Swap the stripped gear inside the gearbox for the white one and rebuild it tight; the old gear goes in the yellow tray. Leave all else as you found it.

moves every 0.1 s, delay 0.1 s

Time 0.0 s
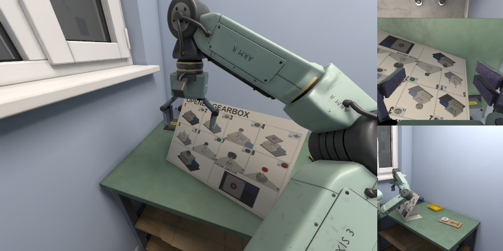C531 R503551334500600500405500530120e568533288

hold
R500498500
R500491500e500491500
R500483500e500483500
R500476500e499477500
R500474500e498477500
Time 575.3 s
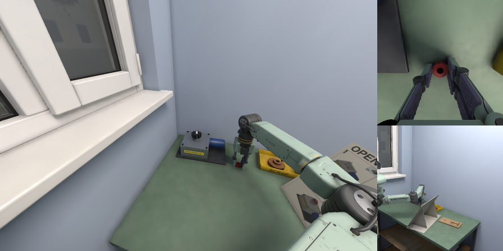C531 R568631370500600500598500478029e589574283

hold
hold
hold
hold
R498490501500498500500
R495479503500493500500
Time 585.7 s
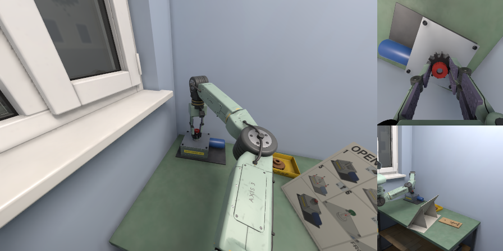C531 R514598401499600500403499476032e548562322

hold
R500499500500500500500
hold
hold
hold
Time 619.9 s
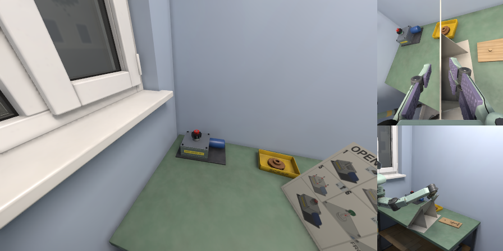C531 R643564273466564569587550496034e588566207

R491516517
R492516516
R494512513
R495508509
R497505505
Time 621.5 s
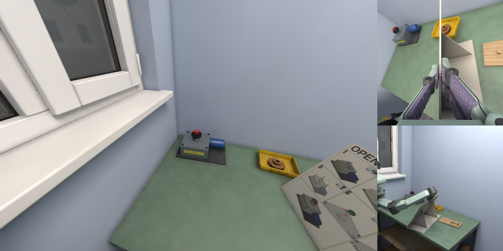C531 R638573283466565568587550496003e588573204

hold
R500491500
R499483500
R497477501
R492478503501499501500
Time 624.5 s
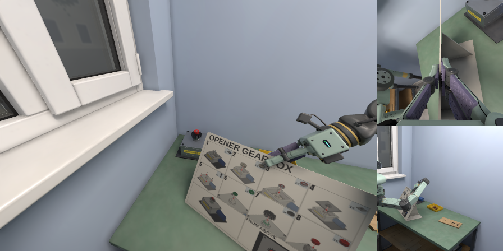C531 R563572318425565510552550569003e597576234

hold
hold
hold
hold
hold
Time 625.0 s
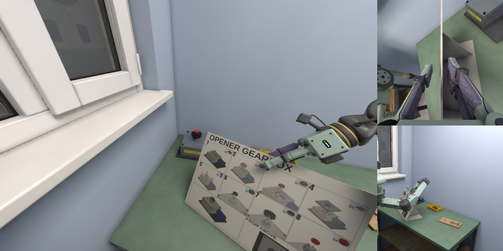C531 R563573318425565510552550569030e597577234

R501499500
R509492499
R518484498500500500540
R527477497500500500540e498483505
R531474496500500500540e496471505
R528476496500500500540e495470504
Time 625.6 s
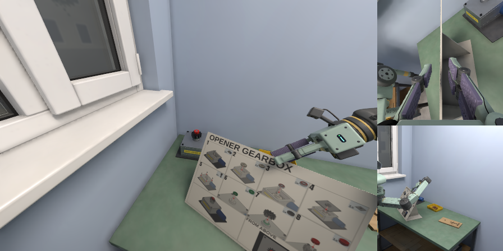C531 R568568318425565510552550569033e597573235

R521481497500500500540e495475503
R511490499500500500540e497486502
R504496499500500500539
R500500500
hold
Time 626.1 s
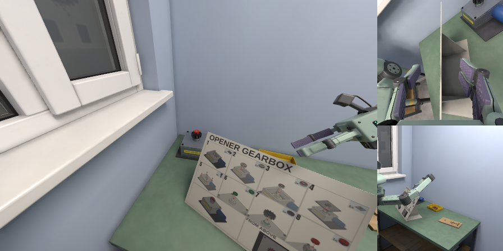C531 R579559316424565511552550569079e595563236

hold
hold
hold
hold
hold
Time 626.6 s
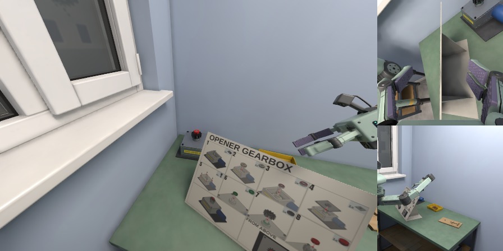C531 R579559316424565511552550569100e595563236

hold
hold
hold
hold
hold
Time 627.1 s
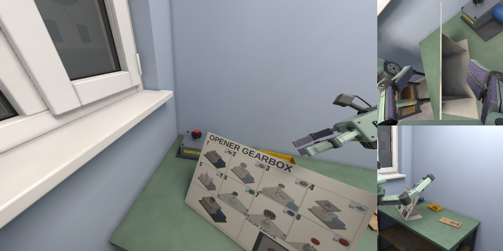C531 R579559316424565511552550569100e595563236

done
